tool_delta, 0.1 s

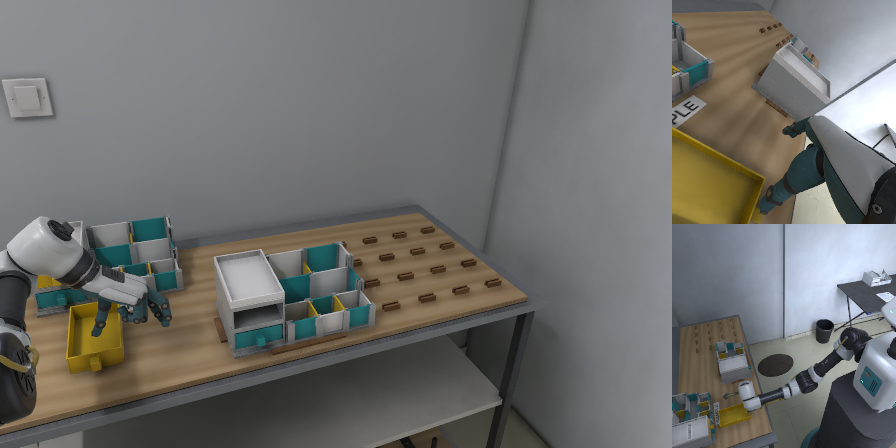R -360 597 756, 0 100 0, 93 0 37, 96, tips 16 -12 123, 24 102 125, 6 107 125, -10 40 66, -21 39 59. Base. Camera 692, 2 44 90, 100 -3 0

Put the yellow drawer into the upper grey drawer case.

R500500500500500500499t500500500i500504498m500499500r500500500l500500500 B500499532
